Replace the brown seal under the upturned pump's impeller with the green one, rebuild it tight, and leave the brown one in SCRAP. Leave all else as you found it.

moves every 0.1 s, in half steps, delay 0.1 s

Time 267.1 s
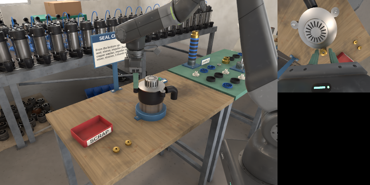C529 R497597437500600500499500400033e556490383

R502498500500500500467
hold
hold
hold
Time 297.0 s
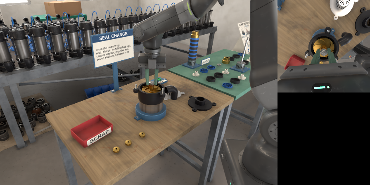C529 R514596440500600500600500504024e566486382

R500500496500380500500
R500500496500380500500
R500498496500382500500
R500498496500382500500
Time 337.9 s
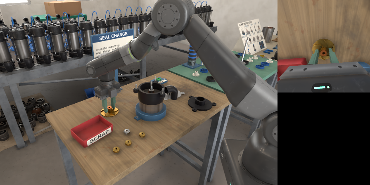C529 R466630441500600500572500569033e525519394

R510428498500496500500
R520406498500494500500
R540394497500492500500
R556394495500492500500
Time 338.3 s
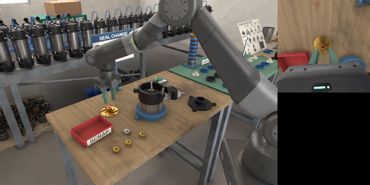C529 R468616442500600500571501571033e531511392

R572402495500492500500
R584412495500492498500
R594424496500492498500
R602436494500492500500
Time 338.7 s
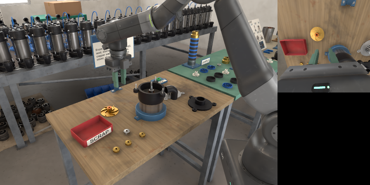C529 R482596441500600500566500575033e546497387

R610452494500492500500
R608472494500492498500
R592500496500492498500
R568526495
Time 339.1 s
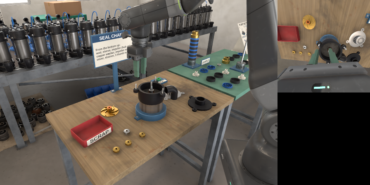C529 R504585440499600500561500579033e564486381

R538554497500496500500
R516572498
R506570498
R502554498
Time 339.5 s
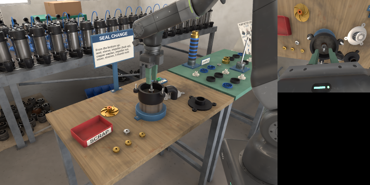C529 R514596440499600500559501581033e566486382

R500536498
R502524498
R502512498
hold
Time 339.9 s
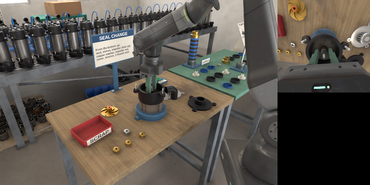C529 R514605440500600500559500581033e562488385

hold
hold
R500498498500500500495
hold
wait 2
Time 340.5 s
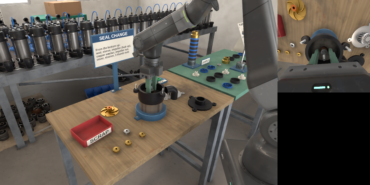C529 R514605440500600500559500581030e562489385

R502498498502500500495
hold
R502498498500500500495
hold
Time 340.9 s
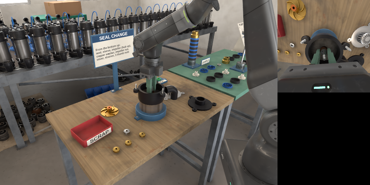C529 R514605440500600500559500581020e562488385

R500498498500500500495
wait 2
R500490498
R500474498
R500460498
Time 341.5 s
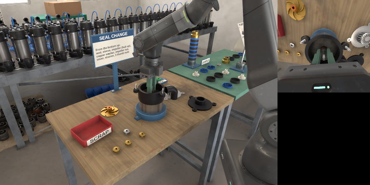C529 R514605440500600500559500581020e562488385

R500456498
R502454498
R502454498
R498452492
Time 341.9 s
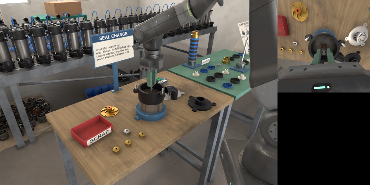C529 R514596440500600500559500581020e566486382

R490450484500498500500
R477464468500496500500
R461486447
R445512427500496500500
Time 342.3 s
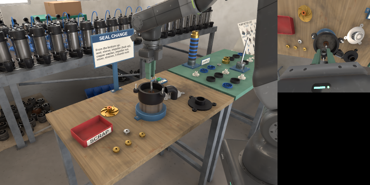C529 R512587436500600500558500582020e569484378

R437534417500496500500
R435550415500496500500
R435558417498494502500
R437564419498494502500
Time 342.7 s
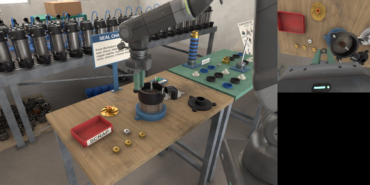C529 R499593420501600501555499583020e562485374

R441570421
R445578425500496500500
R449584431500494502500
R457586443500494502500
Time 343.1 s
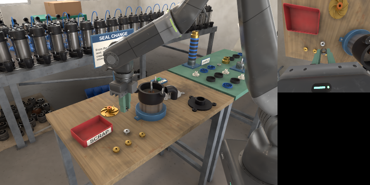C529 R486608403501600500552500585020e549491370

R469586457
R480574474500498500500
R492556488
R500536496
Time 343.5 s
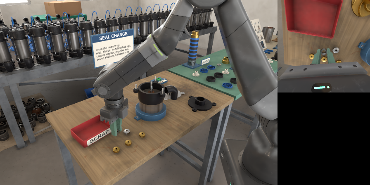C529 R478627394501600500550499587020e536500367

R502524500
R502514500
hold
hold
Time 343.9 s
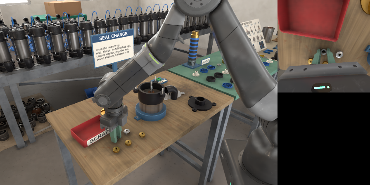C529 R478633393500600500550500587020e532503368

R502502500500500500519
hold
hold
hold
R502492500
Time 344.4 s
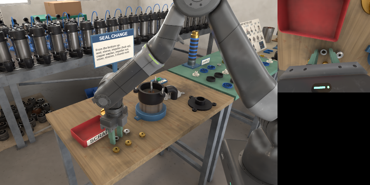C529 R478633393500600500550500587039e532503368

R502472500
R504450502
R512422512500502502500
R524402526500504500500
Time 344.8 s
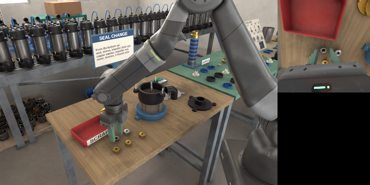C529 R478628393500600500550500587039e535501367

R537394545500504500500
R547398561500506500500
R559408573500506500500
R565420579500504500500
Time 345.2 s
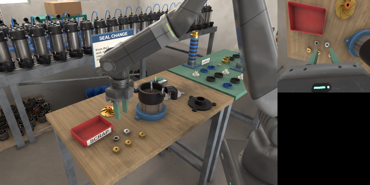C529 R485607402500600500553500585039e550491369

R571432585500504498500
R573444591500506498500
R576458595500506500500
R574472593500504500500
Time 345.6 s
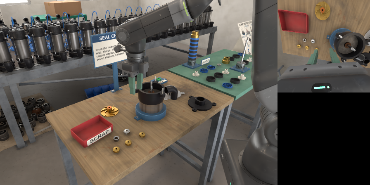C529 R499592421500600500556500583039e563485374

R565492579502504498500
R549516559502504498500
R527548532
R510568512
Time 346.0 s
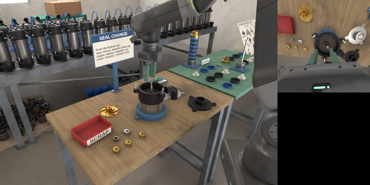C529 R513590438500600500558500581039e568485380

R502570502
R502558498
R502542498
R500528498
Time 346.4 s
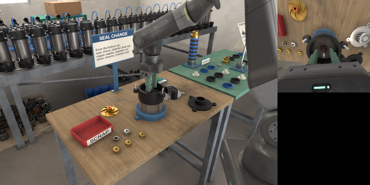C529 R514604440500600500558500581039e562488385

R500512498
hold
hold
hold
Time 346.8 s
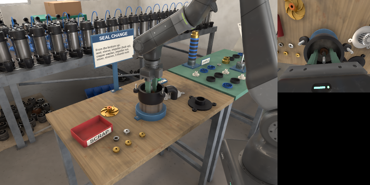C529 R514608440500600500558500581039e561489386

R500498498500500500461
hold
hold
hold
hold
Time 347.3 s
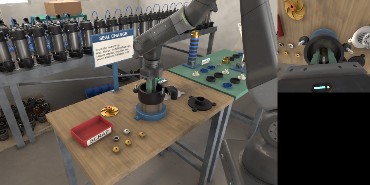C529 R514608440500600500558500581026e561489386

hold
R502496498
R502482498
R502466498
R502452498
R500446498
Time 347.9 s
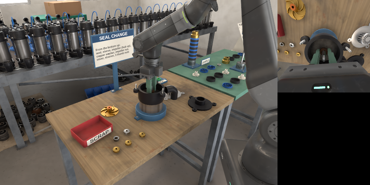C529 R514605440501600500558500581025e562489386

R500436498
R500438498
R500440498
R498454494
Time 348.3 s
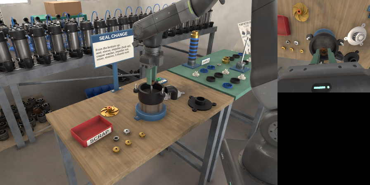C529 R514593440500600500558500581025e567486382

R480472486500502500500
R458480471500504500500
R431488455500506500500
R411496443500506500500
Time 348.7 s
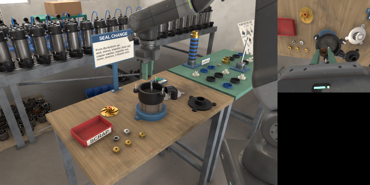C529 R508587436500600500560500580025e567485379

R401512436500506500500
R399522434500506502500
R401530436498506502500
R403538436498506502500
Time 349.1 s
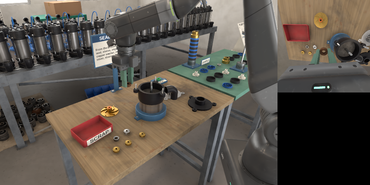C529 R486590422501600500564499577025e557489376

R403546438500506502500
R407552440500506502500
R413562445500508502500
R421570449500508502500
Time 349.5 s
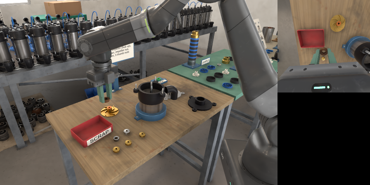C529 R466600409500600500567500574025e541497373

R439578459500506500500
R458576473500504500500
R480560488
R494538494500502502500
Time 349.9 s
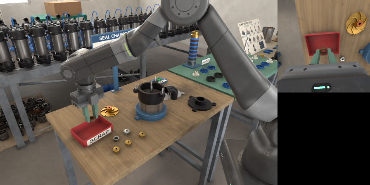C529 R454617402501600500570499571025e527508371

R500518498
hold
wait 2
R502498500
hold
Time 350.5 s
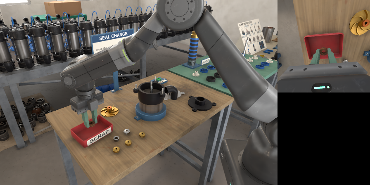C529 R453621402500600500571500571025e525511371

hold
R502498500
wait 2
R502516500
R502534500
R502544500
R502542500
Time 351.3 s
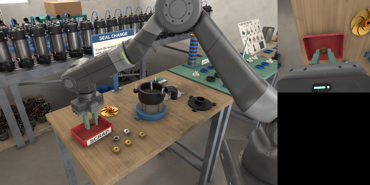C529 R453624402500600500571500571025e523512372

R502532500
R502522500
hold
R502502498
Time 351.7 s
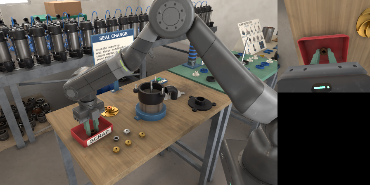C529 R453632402500600500571500571025e520516372

hold
hold
R502498500
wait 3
R500498498500500500513
hold
R502498500
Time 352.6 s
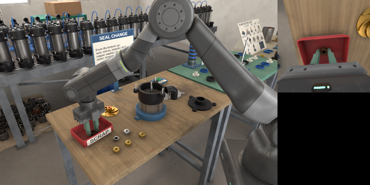C529 R453632402500600500571500571025e520516372

hold
hold
hold
R502492498
R502476498
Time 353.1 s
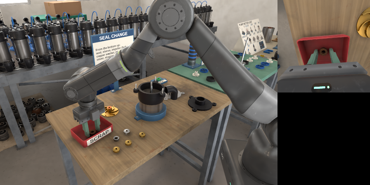C529 R453632402500600500571500571038e520516372

R504456500
R508442508
R518436524500502500500
R533444551500506500500
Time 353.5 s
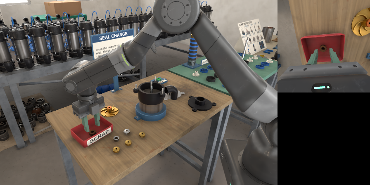C529 R454624402500600500571500571038e524512372

R551454577500506500500
R562464593500506500500
R568470601500506500500
R570476603500508500500
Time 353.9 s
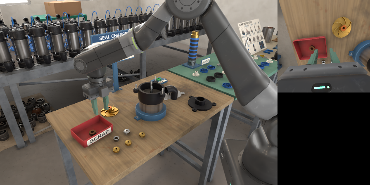C529 R463614417500600500574500568038e532505379

R570482605500508500500
R570486605500508500500
R570488605502506500500
R570490603502506500500
